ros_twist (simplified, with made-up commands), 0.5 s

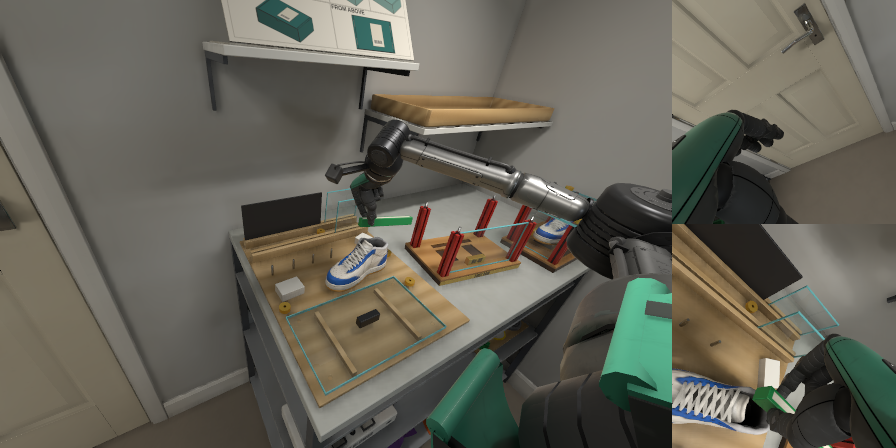R 482 -514 171, -18 -22 -96, 94 -33 -10, 2, tips 15 35 124, 16 59 125, 7 45 63, -10 43 56, -22 42 51. L 445 286 371, 0 0 -100, -100 0 0, 96, tips 15 12 123, 21 -106 124, 4 -106 125, -13 -107 122, -28 -104 102. Base. Head -42 26. Camera 127 -61 493, 61 -60 -52, -66 -75 9

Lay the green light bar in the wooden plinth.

right_twist: {linear: {x: -0.089, y: -0.220, z: 0.047}, angular: {x: 0.02, y: 0.05, z: -0.02}}
right_gripper: {position: 0.000}
right_thumb: {thumb_x: 0.000, thumb_y: 0.000, thumb_z: 0.000}
right_index: {index_x: 0.000, index_y: 0.000, index_z: 0.000}
right_middle: {middle_x: 0.000, middle_y: 0.000, middle_z: 0.000}
right_ring: {ring_x: 0.000, ring_y: 0.000, ring_z: 0.000}
right_little: {little_x: 0.000, little_y: 0.000, little_z: 0.000}
left_twist: {linear: {x: 0.000, y: 0.000, z: 0.000}, angular: {x: 0.00, y: 0.00, z: 0.00}}
left_gripper: {position: 0.096}
left_thumb: {thumb_x: 0.000, thumb_y: 0.000, thumb_z: 0.000}
left_index: {index_x: 0.000, index_y: 0.000, index_z: 0.000}
left_middle: {middle_x: 0.000, middle_y: 0.000, middle_z: 0.000}
left_ring: {ring_x: 0.000, ring_y: 0.000, ring_z: 0.000}
left_little: {little_x: 0.000, little_y: 0.000, little_z: 0.000}
cmd_vel: {linear: {x: 0.000, y: 0.000}, angular: {z: 0.000}}
head: {pan: 0.00, tilt: 0.00}
